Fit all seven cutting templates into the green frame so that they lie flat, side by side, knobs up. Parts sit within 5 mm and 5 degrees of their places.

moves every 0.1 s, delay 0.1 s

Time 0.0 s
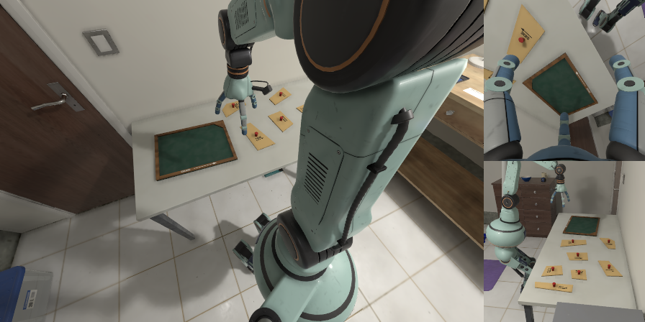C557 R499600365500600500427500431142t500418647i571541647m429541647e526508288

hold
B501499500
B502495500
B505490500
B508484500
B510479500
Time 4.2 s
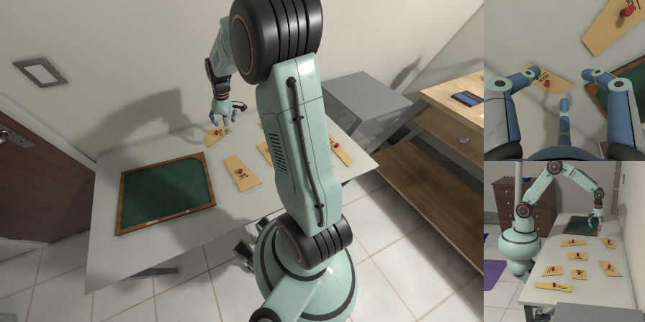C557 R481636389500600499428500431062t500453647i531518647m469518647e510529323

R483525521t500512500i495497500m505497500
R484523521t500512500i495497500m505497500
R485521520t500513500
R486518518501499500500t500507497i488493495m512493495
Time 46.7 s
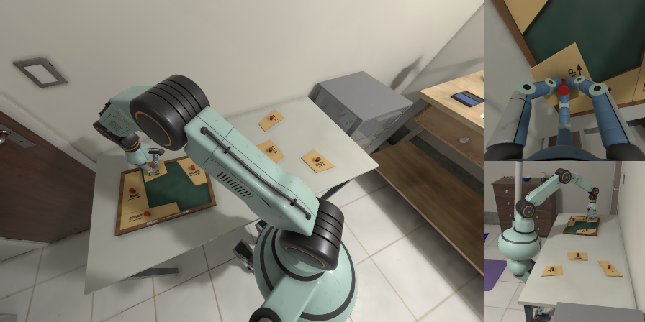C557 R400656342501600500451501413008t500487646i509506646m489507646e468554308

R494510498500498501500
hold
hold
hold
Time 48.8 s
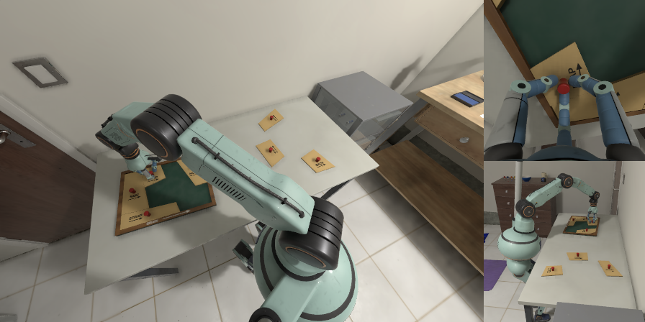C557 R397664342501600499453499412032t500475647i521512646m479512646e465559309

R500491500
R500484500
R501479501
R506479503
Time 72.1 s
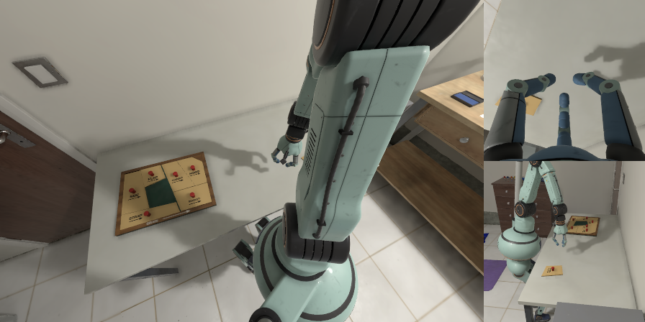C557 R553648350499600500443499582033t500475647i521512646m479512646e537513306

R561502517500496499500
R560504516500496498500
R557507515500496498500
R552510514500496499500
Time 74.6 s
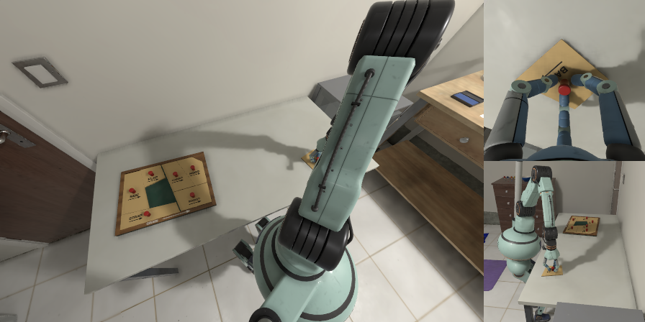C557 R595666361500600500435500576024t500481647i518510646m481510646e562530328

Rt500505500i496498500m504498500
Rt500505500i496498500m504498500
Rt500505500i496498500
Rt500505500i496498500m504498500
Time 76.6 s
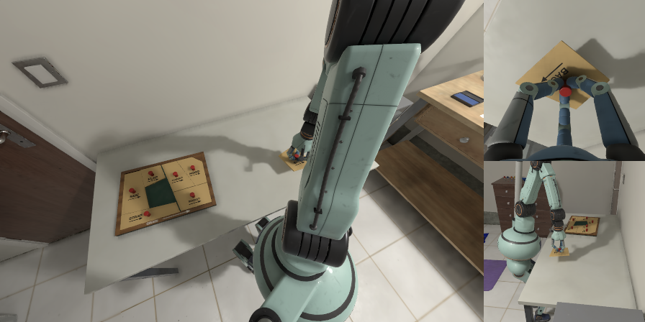C557 R557651352501600500436500577009t500490645i511506646m487508646e536514308

R439500486500501501500
R440501486
R440501486499501501500
R440500487t500523485i469484475m530481475
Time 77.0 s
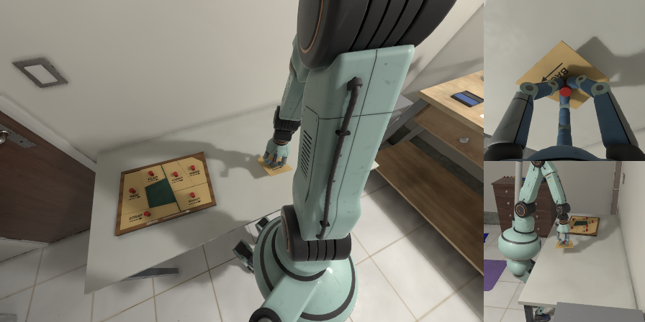C557 R531651346501600500437500577009t500490645i511506646m487508646e527512302

R439500486
R439500486500501502500
R439500486
R441500487
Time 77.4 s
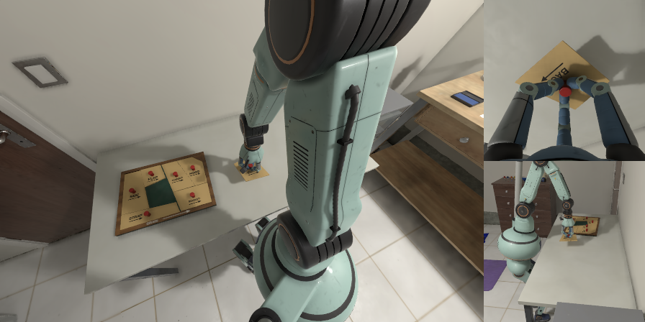C557 R505651340501600500438500578009t500490645i511507646m487507646e519513299

R439500486499501501500
R438500486
R440501486
R440501486500501501500
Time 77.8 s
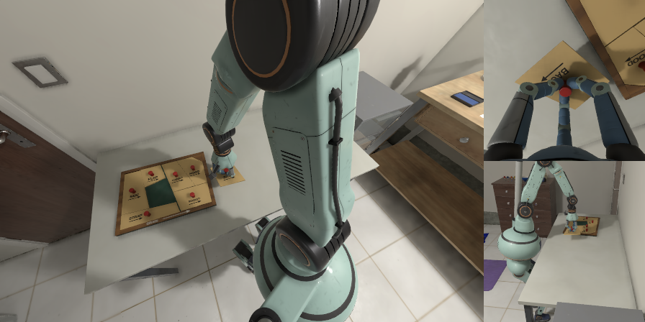C557 R479651334501600500438501579009t500490645i511507646m487507646e510516299

R439500486m531482474
R440500486
R439501486
R439501486499501501500
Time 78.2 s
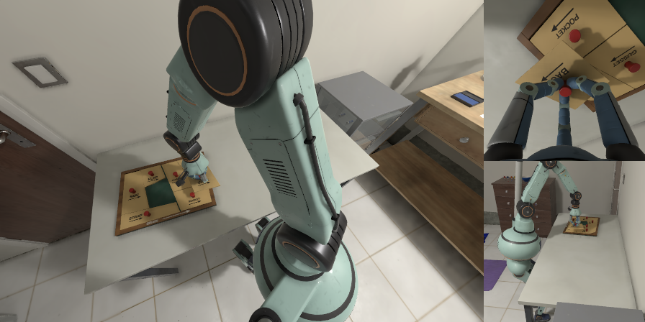C557 R453651328501600500439500579009t500490645i511507646m487507646e497521299

R441502487
R442503487500501501500
R445507487
R451511488
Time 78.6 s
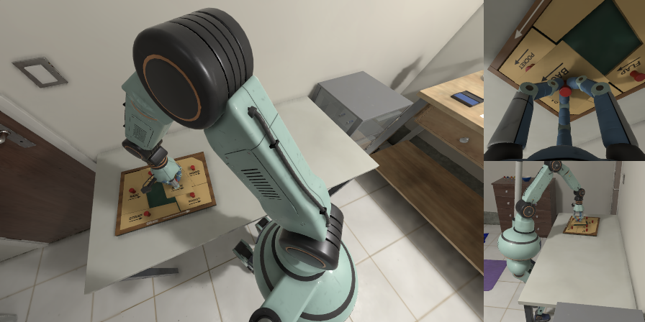C557 R427652322501600500440500580009t500490645i511507646m487507646e484530298

R461515491
R472517494
R485514497
R494510498
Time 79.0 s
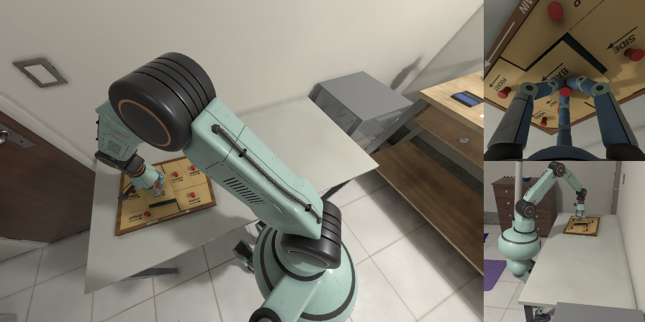C557 R412658319501600500440501580009t500490645i511507646m487507646e474539298

R498504500
hold
hold
R501500500
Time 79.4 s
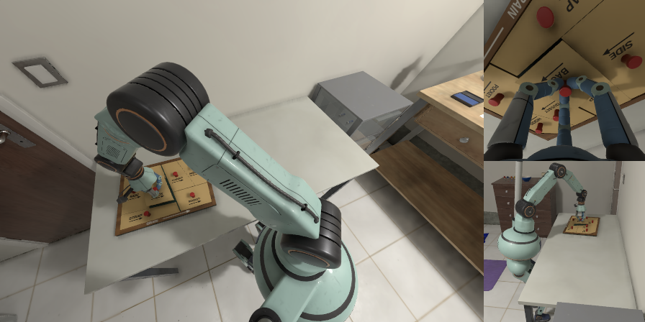C557 R411660319500600500440500580009t500490645i511507646m487507646e474540298

R501501500500501500500
R502504500501501498500
R503506500502501496500
R502507499502500497500
R500506500
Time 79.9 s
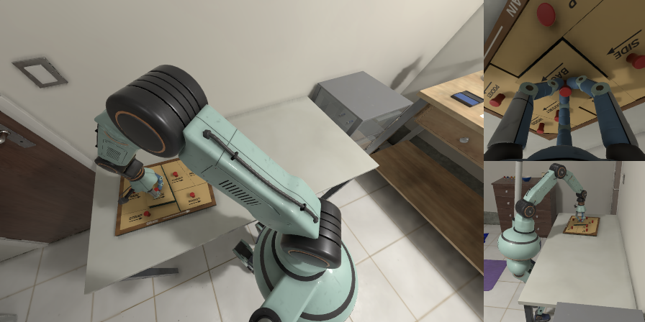C557 R412662318504600502441501581009t500490645i511507646m487507646e472542298

R500506500t499522486i469484475m532483474
R500505500
R500504499
R500503499
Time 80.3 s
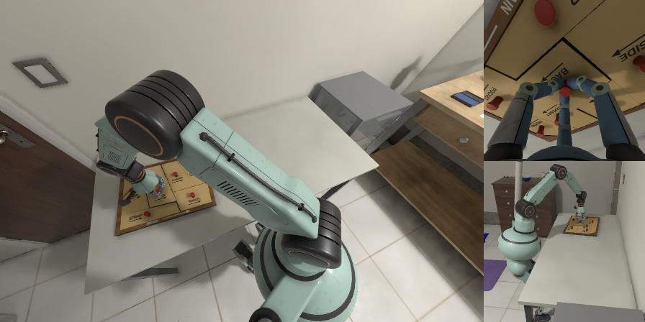C557 R412665318504600502441500581009t500490645i511507646m487508646e471543298

hold
R500501500
hold
hold
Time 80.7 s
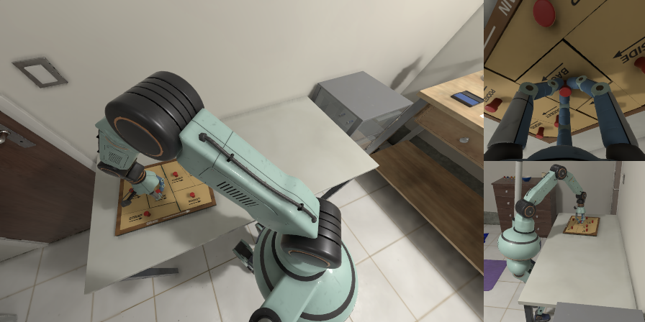C557 R412665318504600502441500581009t500490645i511507645m487508646e471543298

Rt500517490i475488483m525486482
R500500500t500506497i491495495m509495495
Rt500499500i501500500m499500500
R500500500t500497500i503501500m498502500
Rt500495500i504502500m496502500
R500500500t500487500i509505500m491505500
hold
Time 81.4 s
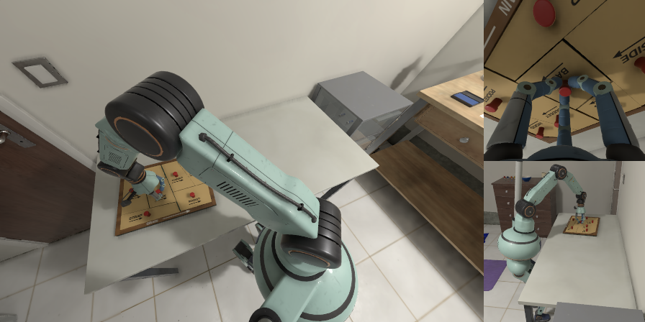C557 R412665318504600502441500581017t500485646i514509646m484510646e471543298

Rt500493501i506503501m496502501
hold
Rm501499500
R500499500
hold
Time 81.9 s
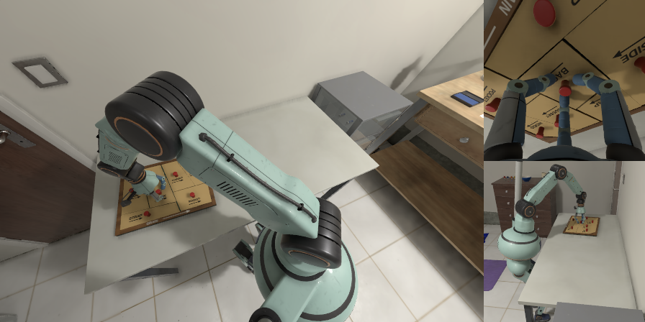C557 R412665318504600502441500581032t500476647i521512646m478512647e471543298

R500498500
R500495500
R500491500
R500485500
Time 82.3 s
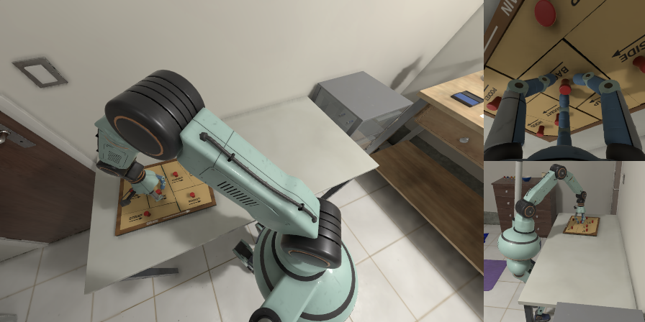C557 R412662318504600502441500581032t500476647i521512647m479512646e472542298

R501478500t500494500i505503500m495503500
R503471499t500491500i507504500m493504500
R506469497
R512468495i504502500
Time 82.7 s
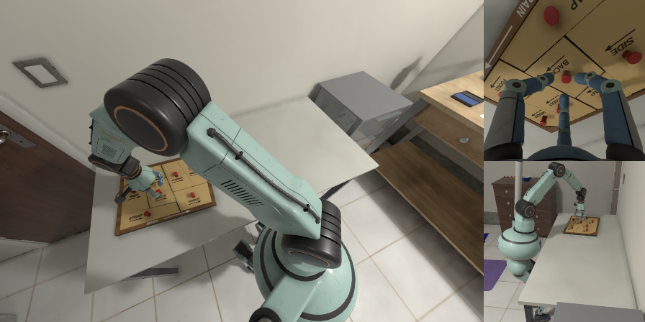C557 R413653318504600503441500581044t500469647i526515647m474515646e477535296

R517469493
R519474493
R518479493
R514486495
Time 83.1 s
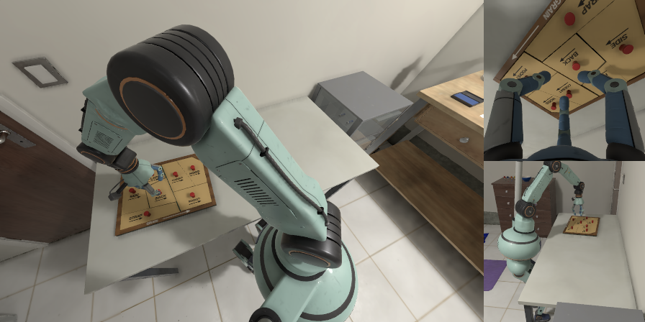C557 R420640315504600503441500581049t500467647i528516647m472516646e487526293

R510491496
R505496498
hold
hold
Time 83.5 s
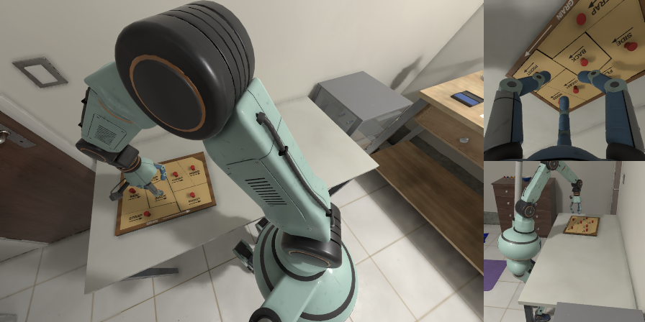C557 R424637314504600503441500581049t500467647i528516647m472516646e489524292

hold
hold
hold
hold
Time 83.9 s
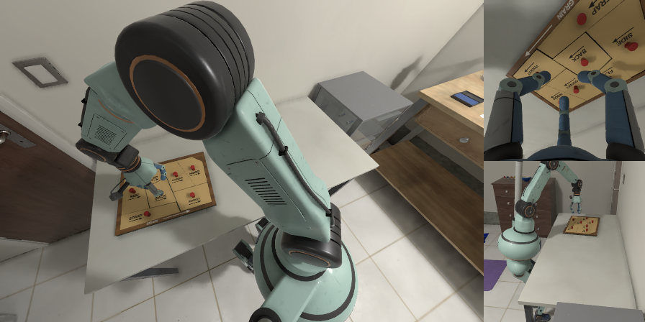C557 R424637314504600502441500581049t500467647i528516647m472516646e489524292

hold
hold
hold
